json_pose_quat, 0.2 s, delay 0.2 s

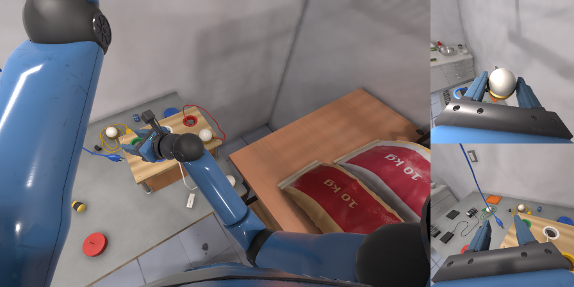R 506 184 1215, 51 76 -41, 83 -56 0, 50. L 590 327 1810, 28 90 -34, 96 -29 1, 61. Base. Head -8 55. Camera 103 -10 1733, 57 -8 -82, -14 -99 0
{"right": {"position": [0.506, 0.184, 1.215], "rotation": [0.256, -0.742, -0.393, -0.478], "gripper": 0.050}, "left": {"position": [0.590, 0.327, 1.810], "rotation": [0.340, -0.656, -0.488, -0.466], "gripper": 0.061}, "base": [0.000, 0.000, 0.000], "head": [-0.139, 0.959]}

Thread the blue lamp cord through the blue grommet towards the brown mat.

{"right": {"rotation": [0.256, -0.742, -0.394, -0.478]}, "left": {"position": [0.589, 0.327, 1.811], "rotation": [0.341, -0.655, -0.487, -0.467], "gripper": 0.051}, "head": [-0.139, 0.958]}
